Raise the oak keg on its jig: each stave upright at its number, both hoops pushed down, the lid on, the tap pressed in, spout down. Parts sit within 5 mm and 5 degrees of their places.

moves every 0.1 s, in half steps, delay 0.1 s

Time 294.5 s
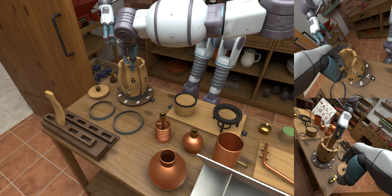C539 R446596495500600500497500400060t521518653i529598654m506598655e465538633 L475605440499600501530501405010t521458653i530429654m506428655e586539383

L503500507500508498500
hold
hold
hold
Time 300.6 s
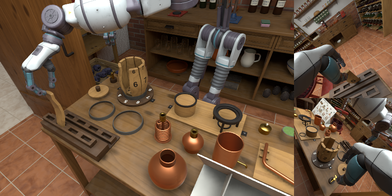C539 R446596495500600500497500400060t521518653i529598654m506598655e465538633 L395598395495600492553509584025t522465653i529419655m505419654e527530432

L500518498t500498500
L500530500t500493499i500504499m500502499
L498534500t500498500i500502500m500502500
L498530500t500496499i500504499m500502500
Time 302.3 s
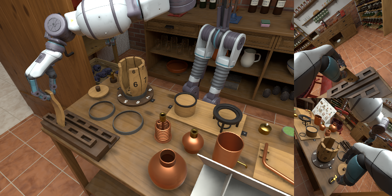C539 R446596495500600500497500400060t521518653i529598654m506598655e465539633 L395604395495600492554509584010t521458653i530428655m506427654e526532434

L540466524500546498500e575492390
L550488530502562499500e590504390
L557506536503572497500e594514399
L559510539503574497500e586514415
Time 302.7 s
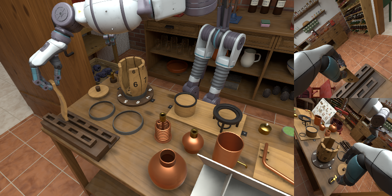C539 R446596495500600500497500400060t521518653i529598654m506598655e465538633 L402596400494600492576509564010t521458653i530428655m506427654e541531413

L557506538505576497500e576508432
L555502536505576497500e566506448
L555504538504576499500e554508461
L557508538505574497500
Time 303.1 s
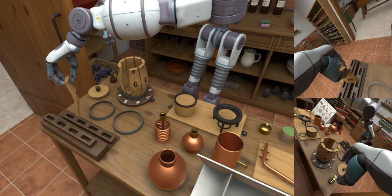C539 R446596495500600500497500400060t521518653i529598654m506598655e465538633 L414598407494600496598507517010t521458653i530428655m506427654e556533399

L555508538505574497500
L555508538503574497500
L555508538502576499500
L555506538502576499500
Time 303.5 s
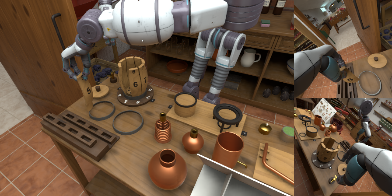C539 R446596495500600500497500400060t521518653i529598654m506598655e465538633 L426600416495600500594505465010t521458653i530428655m506427654e564536394

L554506540503576497500e491518512
L554508542501574496500e482510514
L552506539499574498500e477506517
L552506539499576498500e475502521
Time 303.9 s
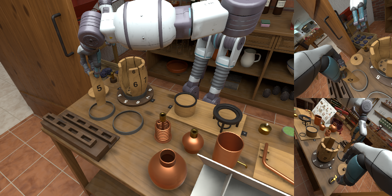C539 R446596495500600500497500400060t521518653i529598654m506598655e465539633 L437602424496600502563504422010t521458653i530428655m506427654e564541396

L554506540500576498500e470500524
L556508540499574496500e468498523
L554506540499574496500e468496523
L554506542499576498500e468494523
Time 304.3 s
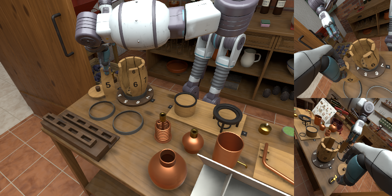C539 R446596495500600500497500400060t521518653i529598654m506598655e465538633 L449603431498600502515502401010t521458653i530428655m506427654e560541399

L554508540499574498500e470494522
L551504537499572498500e473492518
L542504532499558496500
L529504523499540496500
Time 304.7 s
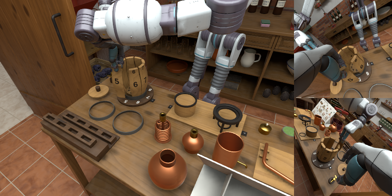C539 R446596495500600500497500400060t521518653i529598654m506598655e465538633 L460604439499600501464501407010t521458653i530428655m506427654e555540402

L514500511499522498500
L505500505
hold
hold
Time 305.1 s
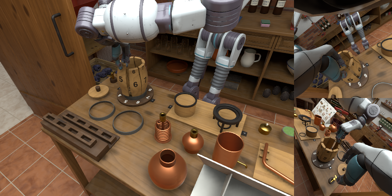C539 R446596495500600500497500400060t521518653i529598654m506598655e465538633 L464605442500600500447500416010t521458653i530428655m506427654e553540404

hold
hold
hold
L504502507500500498500
L507506512500498498500
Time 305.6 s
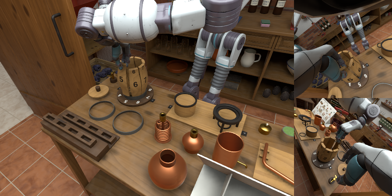C539 R446596495500600500497500400060t521518653i529598654m506598655e465538633 L464605442501600500447501415010t521458653i530428655m506427654e553540404

L508510516499498498500
L507514512499498498500
L504514509500498498500
L501514502
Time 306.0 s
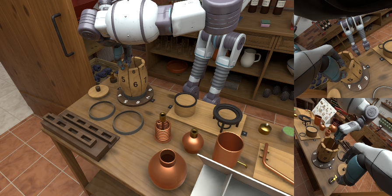C539 R446596495500600500497500400060t521518653i529598654m506598655e465538633 L466607445503600500448501415010t521458653i530428655m506427654e554542404

hold
hold
Lt503484495i499510496
hold
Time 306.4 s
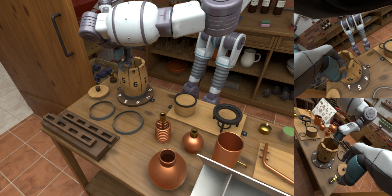C539 R446596495500600500497500400060t521518653i529598654m506598655e465538633 L466609445503600500448502414010t521458653i530428655m506427654e554543405

L500502500
L499508498
L499516496502500499500
L497520495
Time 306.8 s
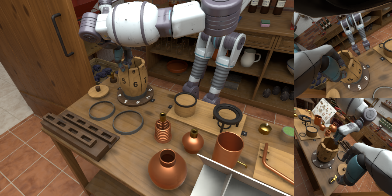C539 R446596495500600500497500400060t521518653i529598654m506598655e465538633 L466610445503600501448502415010t522458653i530428654m506427654e554543405

L497520495502500499500t502488497i500508498m500504499
Lt501496499i500503499m500501499
Lt500501500i500500499m500499500
L500500500500500500500i500499500
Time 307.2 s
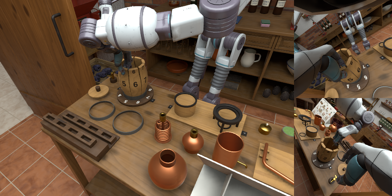C539 R446596495500600500497500400060t521518653i529598654m506598655e465539633 L465613444504600502448504415011t522458653i530428655m505426654e553545407

Li500499500m500499500
Lt500501500i500499500m500499500
Lt500503500i500497500m500497500
hold
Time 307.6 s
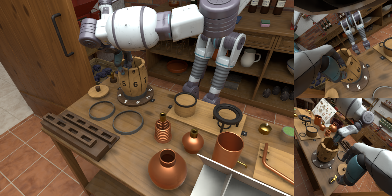C539 R446596495500600500497500400060t521518653i529598654m506598655e465538633 L465613444504600502448504415014t521460653i530426654m505425654e553545407

Lt500501500
Li500499500
Ri500501500m500501500 L500496500t500501500i500498500m500499500
R495502495497506493500t500496500i500505500m500504500 L500484500t500504500i500495500m500495500e499486496
R490506489495514485500t500492500i500508500m500508500 L500468498500498500500t500508500i500492500m500492500e502480490
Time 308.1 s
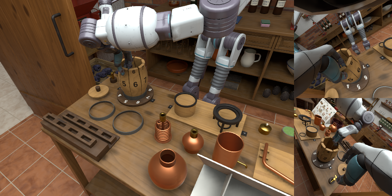C539 R446596495500600500497500400060t521518653i529598654m506598655e465539633 L465613444504600502448504415019t521462653i530423655m505422654e553545407

R480512481492528471500t500491500i500509500m500509500 L499448485500488500500t500510500i500490500m500490500e513476478
R475520474491538459500 L501444471500476500500t500511500i500489500m500489500e527480465
R471524466489544452500 L500470449500456500500t500511500i500489500m500489500e547494456
R471524464487548452500 L500510430502438500500t500511500i500489500m500489500e566512454
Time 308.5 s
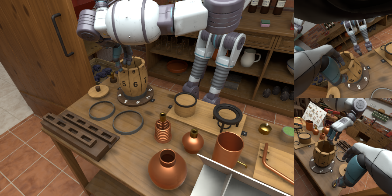C539 R444598491519598494479498402079t521509653i529607654m506608655e465542630 L465603442504600502456504411041t521473653i530411655m505411654e556540402

R471524466487548452500 L502538420502428500500t500511500i500489500m500489500
R474522471488544456500 L503540418500426502500t500511500i500489500m500489500
R480516479489534467500 L504542423500428502500t500512500i500489500m500489500
R489512487493522478500 L503544429500428502500t500512500i500489500m500490500e584522464
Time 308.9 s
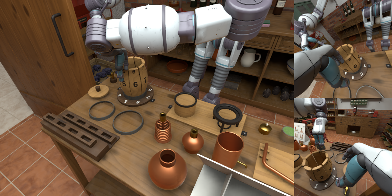C539 R439603484546585475448503414080t521508653i529608654m506608655e466548627 L465608427502600503501503400069t521486653i530397655m505397654e570544393

L503550437500426502500t501511500i500490500m501490500e582520468
R499502498500504498500 L503554443500426502500t501511500i500490500m501489500e580522474
L503564453500428502500t500511500i500490500m500489500e576526481
R500502500500500500500 L501566461499428504500t500510499i500490499m500489500e570522484
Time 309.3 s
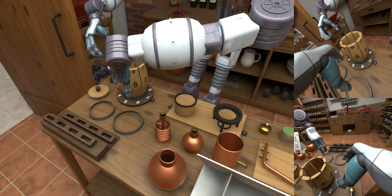C539 R438604482552579468440507420080t521508653i529608654m506608655e467550627 L466618413501600504551503414098t521501653i530383655m506383655e585548387

L501570469497428503500t500508498i500491499m500491500
L502574474498428501500m500494500
R500498500 L502576482498430501500t500503499e547546509
L501578486497430503500e545576527
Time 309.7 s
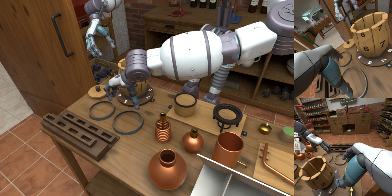C539 R438604482552579468440507420080t521508653i529608654m506608655e467551627 L466631406499600502587502450119t521512652i530370653m506371655e597552385

L502580492497432503500e537584535
L499574494497434503500e524574539
R500500500 L498560500498448501500
L500544502498464501500
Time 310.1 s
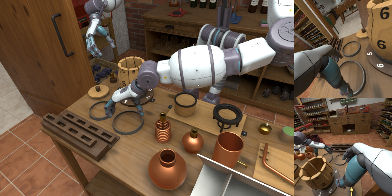C539 R438604482552579468440507420080t521508653i529608654m506608655e467550627 L466647403498600501600502497119t521514652i530370653m506370655e604567391

L500526500498482501500
hold
hold
L501502502498500500500
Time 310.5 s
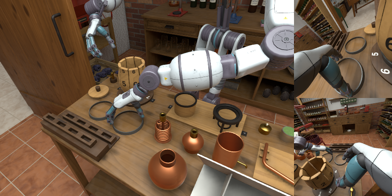C539 R438604482552579468440507420080t521508653i529608654m506608655e467550627 L465652403497600500599503514119t521514652i530370653m506370655e604573395

L501502502
hold
hold
hold
